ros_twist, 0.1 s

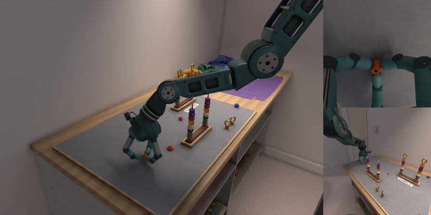R 443 275 26, 0 0 -100, -65 -76 0, 19, tips 0 -20 136, 14 8 136, -15 8 137. Base. Camera 52 737 510, 52 -73 -44, -81 -59 2

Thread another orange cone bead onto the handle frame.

twist: {linear: {x: 0.000, y: -0.009, z: 0.099}, angular: {x: 0.00, y: 0.00, z: 0.00}}
gripper: {position: 0.004}
thumb: {thumb_x: 0.000, thumb_y: 0.000, thumb_z: 0.000}
index: {index_x: 0.000, index_y: 0.000, index_z: 0.000}
middle: {middle_x: 0.000, middle_y: 0.000, middle_z: 0.000}
cmd_vel: {linear: {x: 0.000, y: 0.000}, angular: {z: 0.00}}
